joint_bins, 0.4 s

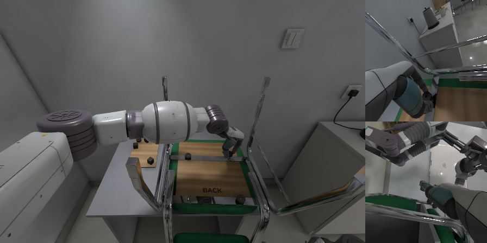R joints 10 22 23 97 111 -100 -154, 441 -319 696, 62 69 -37, -61 72 33, 0, tips 83 118 98, 33 101 130, 7 105 137. L joints 106 15 -93 88 66 -49 23, 731 -224 863, 0 0 -100, -54 84 0, 13, tips 22 -35 153, 23 -80 155, 9 -56 78. Torso joints 431. Base. Head 0 35. Camera 226 0 1401, 81 0 -58, 0 -100 0

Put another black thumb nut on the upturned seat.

128 128 128 128 128 128 128 0 128 128 128 128 128 128 128 128 128 126 128 127 127 126 129 128 0 128 128 128 128 128 128 128 128 128 128 128 128 128 128 128
